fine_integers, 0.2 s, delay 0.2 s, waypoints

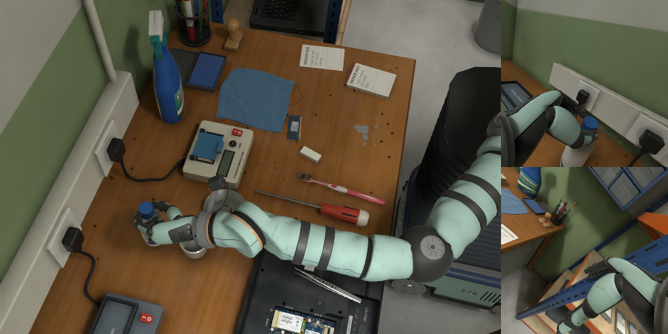R 487 -320 213, 0 0 -100, 100 0 0, 81, tips 13 -10 103, 18 89 104, 3 90 105. L 775 523 130, 74 -53 -41, -58 -81 0, 10, tips 12 -23 104, 13 -55 105, 5 -37 57. Camera 471 926 1003, 14 -52 -84, -97 -26 -1
48730,-32013,21306,-22204,-22206,34,8060,1259,-1032,10331,1784,8896,10429,338,8961,10529,77513,52288,12997,22723,-7338,14801,1044,1226,-2289,10399,1308,-5506,10485,541,-3678,5693

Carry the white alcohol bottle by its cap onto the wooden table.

48715,-32020,21315,-22206,-22207,12,8060,1258,-1031,10331,1784,8896,10429,337,8961,10529,76852,51369,17291,22693,-7197,14876,0,1383,-3822,9920,1514,-4047,10010,543,-3683,5394
